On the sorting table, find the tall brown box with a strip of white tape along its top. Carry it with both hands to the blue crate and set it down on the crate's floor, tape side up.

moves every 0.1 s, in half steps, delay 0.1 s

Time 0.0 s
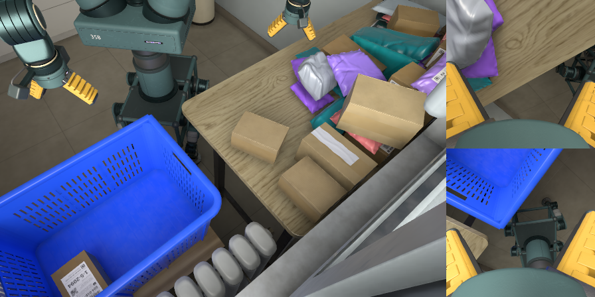C557 R410626367500600500401500514087e382547441 L556645451500600500401500514087e511531482

hold
R502500500500498500500 L500500494500496500500
R506500502500492500500 L499498484500492500500
R512500504500484500500 L497496466500484500500
R518500505500478500500 L494494450500476500500
R524500507500472500500 L494494438500470500500
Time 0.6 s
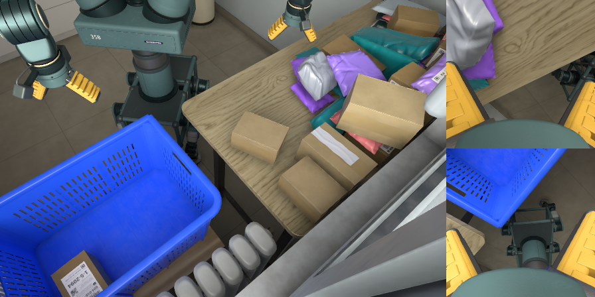C557 R412626368500600500400500506087e383547441 L555644446500600500400500505087e511532480

R528500507500468500500 L493494430500468500500
R528500507500466500500 L491494428500466500500
R528500507500466500500 L491492428500466500500
R526500507500468500500 L493492428500466500500
R528500507500468500500 L493492430500466500500
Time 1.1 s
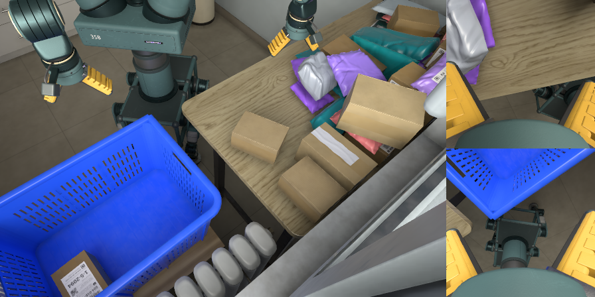C557 R419626370500600500403500477087e384548441 L554642428500600500403500476087e513534474

R526500507500468500500 L493492430498466500500
R526500507500468500500 L493492430498466500500
R526500507500470500500 L493494432500466500500
R526500507500470500500 L493494434500468500500
R520502505500476500500 L494496446500474500500
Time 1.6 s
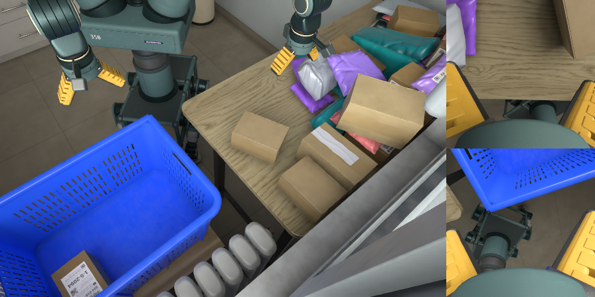C557 R426626372500600500413500451087e386548441 L552640410500600500415500448087e514538464

R514500503500482500500 L497496464500482500500
R508500502500490500500 L497498480500490500500
hold
R500500500 L500500498
hold
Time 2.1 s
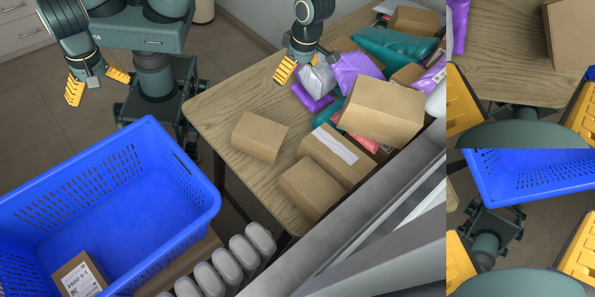C557 R428626372500600500419500441087e386549440 L551639403500600500422500438087e514541459

R500498500500500500463 L500500500500500500463
R506498504500496500500 L506500494498500498500
R516496507500492500500 L513498479496500498500
R533494515500484500500 L526494459494500496500
R553490524500474500500 L542492436492500492500
R565486529500466500500 L553492422490502490500
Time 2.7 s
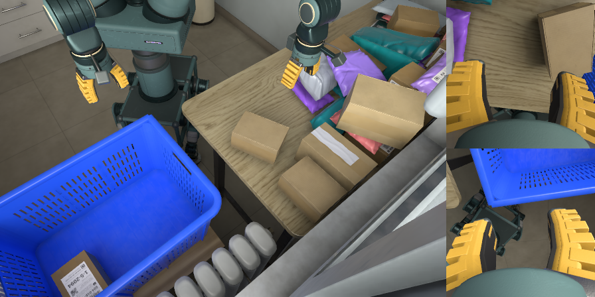C557 R433625375500600500424500435052e388549441 L555639397502600497422500438053e514542457

R569484531500464500500 L557490416488502490500
R571484533502464500500 L557490416488500490500
R573484535502464500500 L557492414488500490500
R571484533500464500500 L555502420490500490500
R571484533500464500500 L551510426490500492500
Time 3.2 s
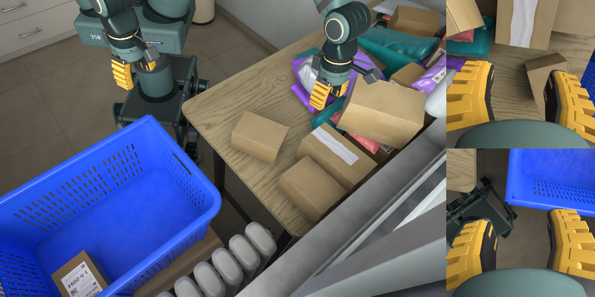C557 R451621383500600500449500414052e395549442 L570636376510599488421500439051e519554446

R569484533500464500500 L543518434490500494500
R567486531500466498500 L540522440492500494500
R553488524500472500500 L530522453494500494500
R539492519500480500500 L521516467
R522496509500488500500 L513508481
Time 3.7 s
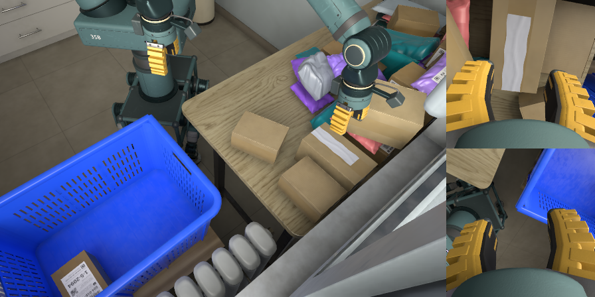C557 R467617391500600500476500403052e403550444 L580641361514597481421500439051e523571435

L506502494498500498500
hold
hold
hold
R500504500 L500506500
